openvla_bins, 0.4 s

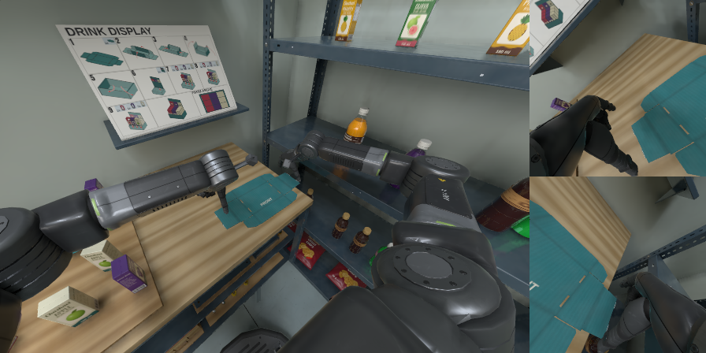R 105 -20 772, 14 66 74, -63 -52 58, 72, tips 15 -12 123, 16 106 124, 6 43 75, -10 40 66, -21 39 60. L -157 73 580, -2 76 65, 62 52 -59, 72, tips 15 12 123, 16 -106 124, 6 -43 75, -10 -40 66, -21 -39 60. Base. Head -34 40. Camera 548, 1 -75 -66

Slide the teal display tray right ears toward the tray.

132 136 140 130 130 125 190 128 128 128 128 128 128 128 128 128 128 128 128 128 128 128 135 161 161 130 126 126 190 128 128 128 128 128 128 128 128 128 128 128 128 128 128 128 128 128 128 128 128
